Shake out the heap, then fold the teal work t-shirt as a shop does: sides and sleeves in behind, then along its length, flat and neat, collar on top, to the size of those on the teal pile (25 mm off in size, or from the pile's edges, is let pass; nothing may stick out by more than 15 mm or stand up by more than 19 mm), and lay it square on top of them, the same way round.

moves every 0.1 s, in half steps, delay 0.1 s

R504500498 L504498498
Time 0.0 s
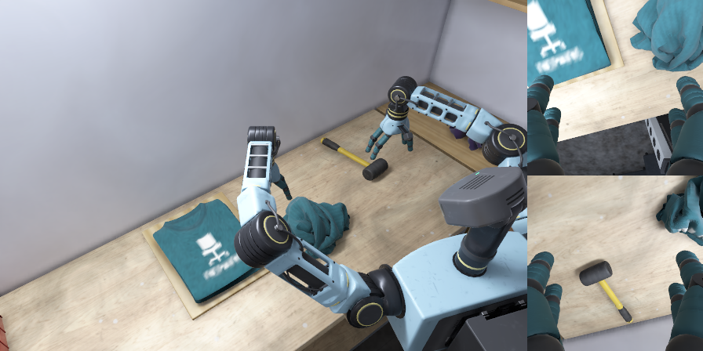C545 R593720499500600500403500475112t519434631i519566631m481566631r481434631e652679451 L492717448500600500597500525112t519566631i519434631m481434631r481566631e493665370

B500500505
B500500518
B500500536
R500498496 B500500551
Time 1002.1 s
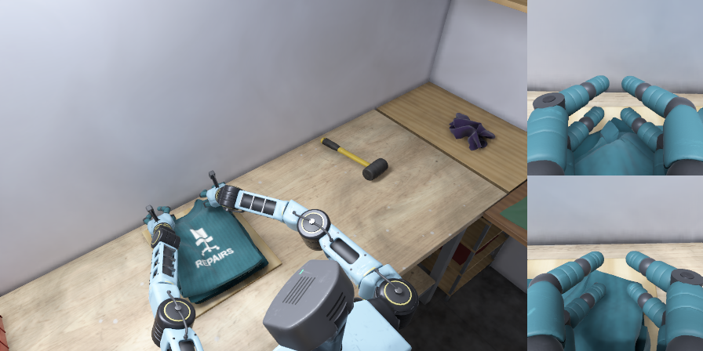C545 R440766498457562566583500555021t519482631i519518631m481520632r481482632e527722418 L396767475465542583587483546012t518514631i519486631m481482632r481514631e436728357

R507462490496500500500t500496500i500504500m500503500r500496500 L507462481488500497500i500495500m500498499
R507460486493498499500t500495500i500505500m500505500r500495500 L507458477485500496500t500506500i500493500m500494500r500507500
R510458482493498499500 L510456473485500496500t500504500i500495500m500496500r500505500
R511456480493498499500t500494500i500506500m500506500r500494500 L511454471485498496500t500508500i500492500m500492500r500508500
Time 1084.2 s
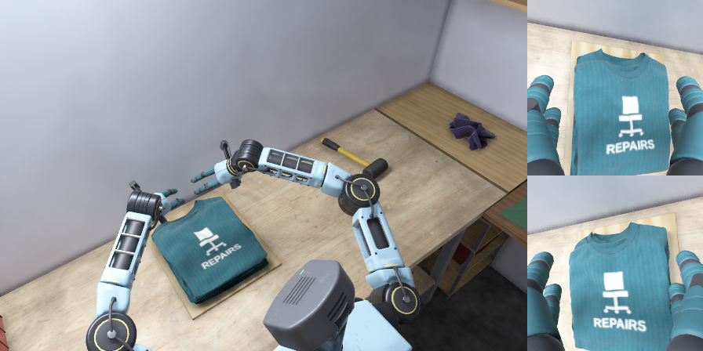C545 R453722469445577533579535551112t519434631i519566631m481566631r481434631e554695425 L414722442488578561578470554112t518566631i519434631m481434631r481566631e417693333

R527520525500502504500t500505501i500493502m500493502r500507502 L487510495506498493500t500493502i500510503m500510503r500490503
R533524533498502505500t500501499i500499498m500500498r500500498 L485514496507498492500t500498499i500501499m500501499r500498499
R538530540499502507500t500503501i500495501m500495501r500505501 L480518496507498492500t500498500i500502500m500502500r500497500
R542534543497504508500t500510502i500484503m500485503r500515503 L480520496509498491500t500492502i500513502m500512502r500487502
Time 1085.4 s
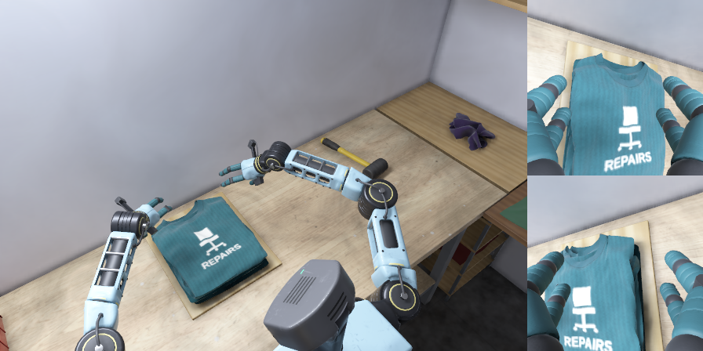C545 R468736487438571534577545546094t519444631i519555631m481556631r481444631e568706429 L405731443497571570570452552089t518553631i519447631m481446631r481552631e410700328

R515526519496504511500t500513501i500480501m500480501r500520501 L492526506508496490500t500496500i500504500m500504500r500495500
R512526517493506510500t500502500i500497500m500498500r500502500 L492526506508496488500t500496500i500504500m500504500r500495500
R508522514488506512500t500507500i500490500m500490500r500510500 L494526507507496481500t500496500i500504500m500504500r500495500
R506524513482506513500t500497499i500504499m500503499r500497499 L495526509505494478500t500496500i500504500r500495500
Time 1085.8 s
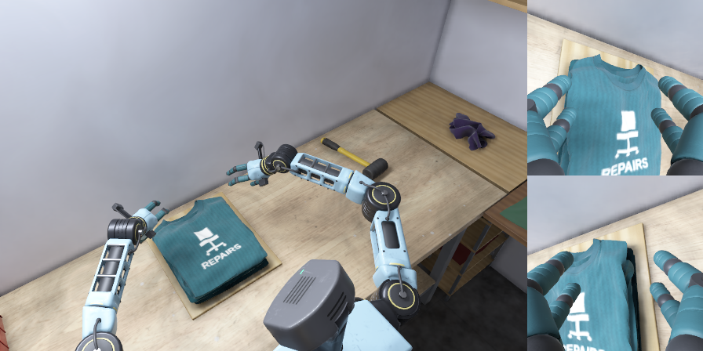C545 R471740491435568534575551543073t519454632i519543632m481544632r481456632e571710430 L404736444500568573566445551080t518548631i519451631m481452631r481546631e409704327

R503522512476506515500t500502500i500497500m500496500r500504500 L496526511504494476500t500495500i500504500m500504500r500495500
R502524510474506514500t500499499i500502499m500502499r500498499 L500526513504494474500t500496500i500504500m500504500r500495500
R502520510474506516500t500504500i500495500m500496500r500504500 L502528514504494474500t500495500i500504500m500504500r500495500
R504520509474506516500i500500499m500500499r500500499 L505530515504494474500t500495500i500505500m500504500r500495500
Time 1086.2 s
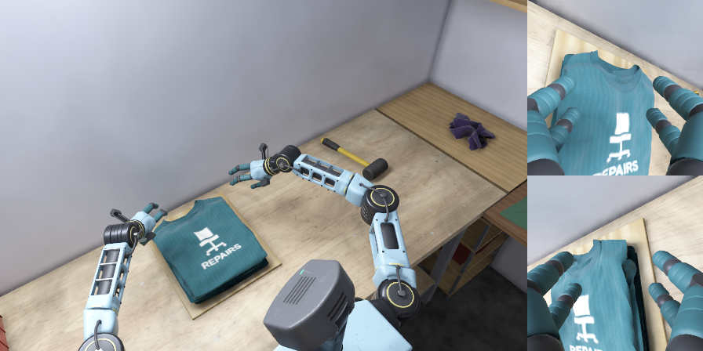C545 R472744493430566528572561533074t519453631i519543632m481544632r481456632e571714430 L403740447507566575556435552071t518543631i519456631m481456631r481541631e409709329

R503520507474506516500t500505500i500493500m500493500r500507500 L508528516504494474500t500495500i500505500m500504500r500496500
R503520507474506516500t500503500i500500499m500499500r500501500 L508528518504494474500t500495500i500505500m500509500r500495500
R503518507476504515500t500504500i500493500m500493500r500507500 L509530520504494474500t500495500i500505500m500504500r500496500
R503518507476504515500t500500499i500499500m500500499r500500499 L512530521504494474500t500495500i500505500m500505500r500495500
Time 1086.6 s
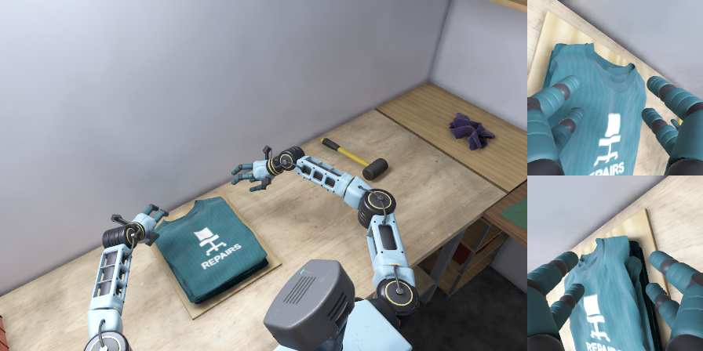C545 R472748495425563521566572521065t519458631i519540631m481540631r481460631e569718431 L404745450514563576544427552060t518537631i519461631m481461631r481536631e410713332

R501518506476506515500t500504500i500494500m500494500r500506500 L513530523504494474500t500495500i500505500m500505500r500496500
R500516504474506516500t500501500i500501500m500499500r500501500 L514530522504494474500t500495500i500505500r500495500
R501514502475506513500t500502500i500501500m500501500r500500501 L514528522504494476500t500496500i500505500m500505500
R501512502477504513500i500500499m500499500r500501500 L515526519503494479500t500496500i500505500m500505500r500496500
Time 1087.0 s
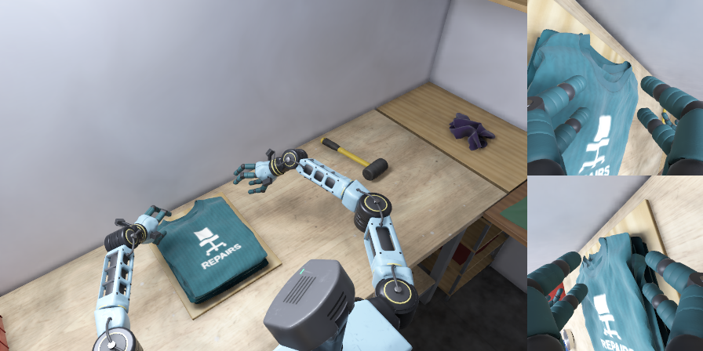C545 R472751496420559514560580508059t519461631i519536631m481537631r481463631e567722431 L406750454521559578531421552049t518531631i519466631m481467631r481531631e412719336

R500508500483504510500t500502500i500501500m500501500r500499500 L514522516503496483500i500505500m500505500
R499506498486504508500t500501500i500499500m500499500r500501499 L512518512502496486500t500495499i500507499m500508499r500492499
R501504497490502507500t500501500 L510512508502498490500t500490498i500514497m500514497r500486497
L509508505501498493500t501500500i500502500m500501500r500499500
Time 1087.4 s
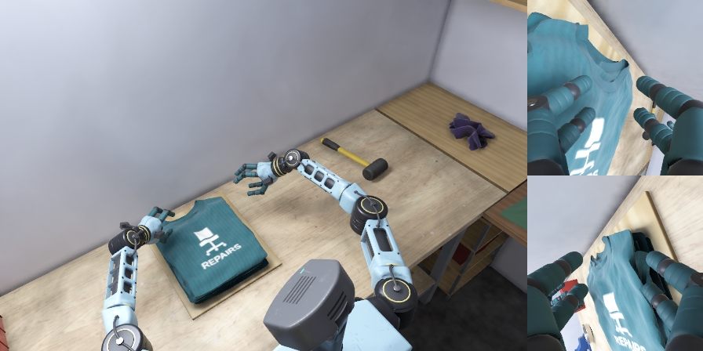C545 R472753497417555510555584497059t519462631i519537631m481537631r481463631e565724431 L408754458526556579520417552039t518527631i519472631m481472631r481527631e415723339

Lt500503501r500504501
Rr500499500 Lt500505501i500495501
hold
Lr500502500
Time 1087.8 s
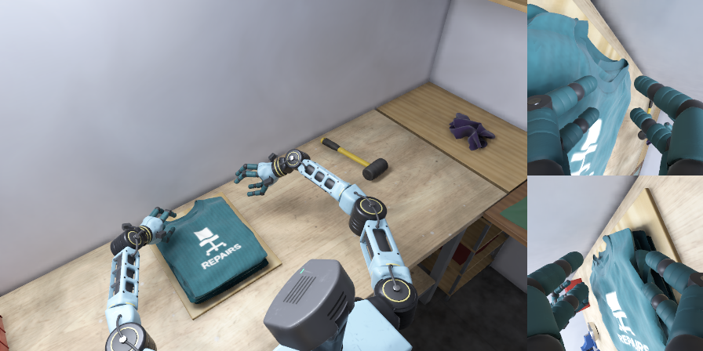C545 R472753497416553508553585495058t519463631i519537631m481537631r481464631e564725431 L409756459527555579517416552035t519526631i519475631m481475631r481525631e416724341

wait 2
L501500497
L502504499
L504510498
L504516500
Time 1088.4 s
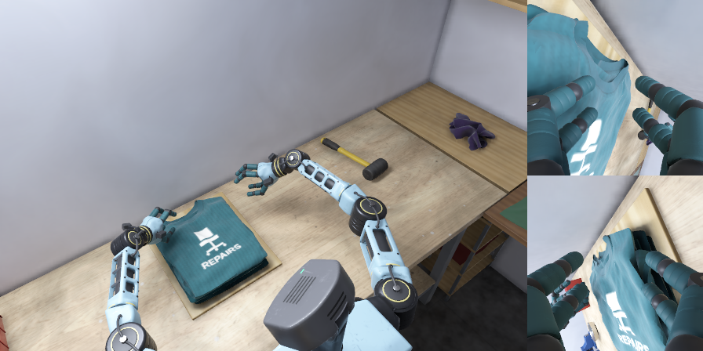C545 R472753497416553509553585495058t519463631i519537631m481537631r481463631e564725431 L409756459527555579517416552036t519526631i519474631m481474631r481527631e416724341

L504520500
L504524500
L504526498
L503528497
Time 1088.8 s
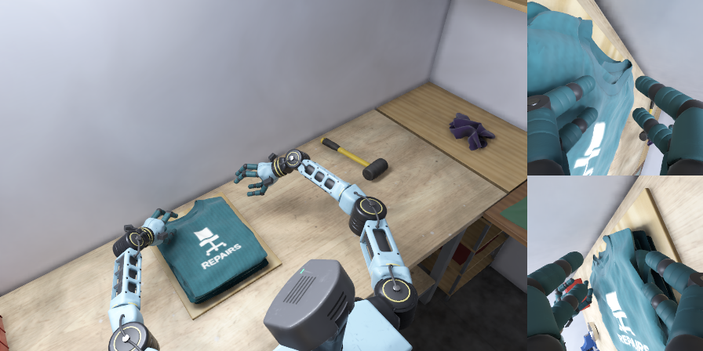C545 R472753497416553509553585495058t519463631i519537631m481537631r481463631e564725431 L410759460527555579517416552036t519526631i519474631m481474631r481527631e417726342

L501530497
L500532496
L503530497
L502526495
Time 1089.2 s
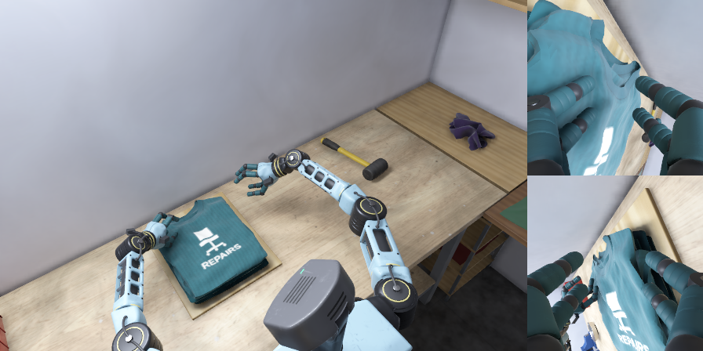C545 R472753497416553509553585495058t519463631i519537631m481537631r481463631e564725431 L410764460527555579517416552036t519526631i519474631m481474631r481527631e418728343

L502518495
L500510496
Lm500497500
hold
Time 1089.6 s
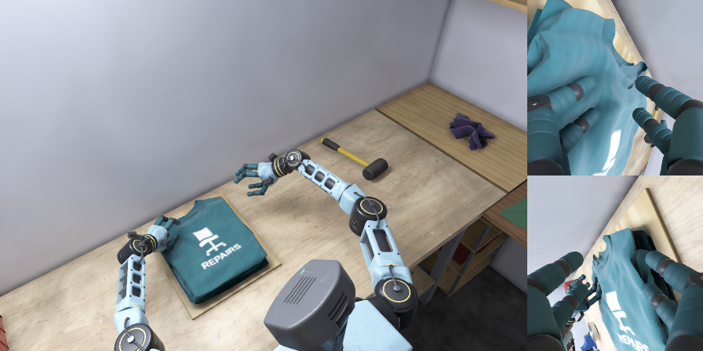C545 R472753497416553509553585495058t519463631i519537631m481537631r481463631e564725431 L410768460527555579517416552036t519526631i519475631m481476631r481527631e419730343

L501502497i500498501m500496500
Lm500495501
Li500497501m500494501
hold
Li500497500m500494501
Lm500494501
L501498497i500496500m500493501
L501492497
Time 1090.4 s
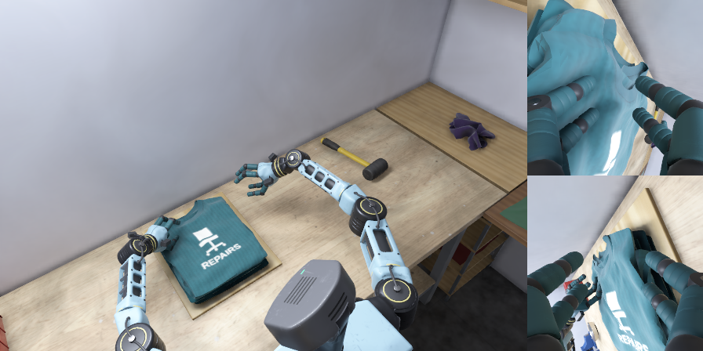C545 R472753497416553509553585495058t519463631i519537631m481537631r481463631e564725431 L410768460526555579517416552036t519526631i519474631m481475631r481527631e419730343

L501482497
L500468496m500494500
L502462495m500495500
L504464494i500499500
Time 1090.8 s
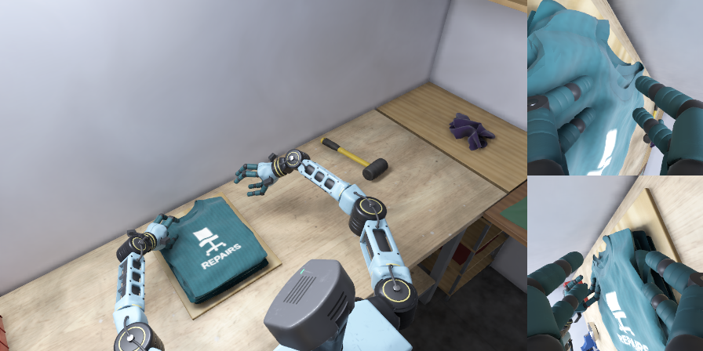C545 R472753497416553508553585495058t519463631i519537631m481537631r481463631e564725431 L410765460526555579517416552039t519526631i519472631m481470631r481527631e419729343

L511474495i500502500m500501500
L520486495503500501500m500504500
L527496496
L529500496
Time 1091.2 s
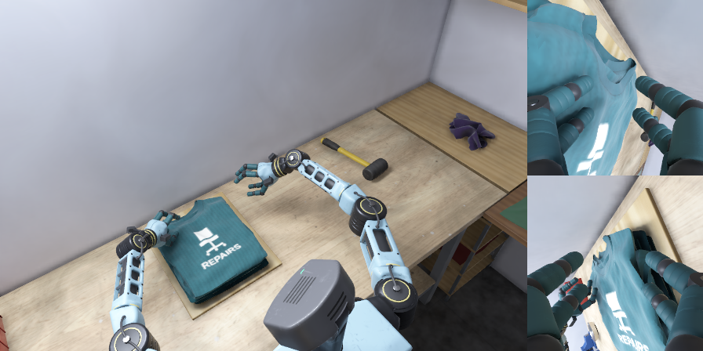C545 R472753497416553509553585495058t519463631i519537631m481537631r481463631e564725431 L412761460526554580517416552038t519526631i519472631m481471631r481527631e417727342

L524504495m500502500
L515512495
L506522495
L503530497
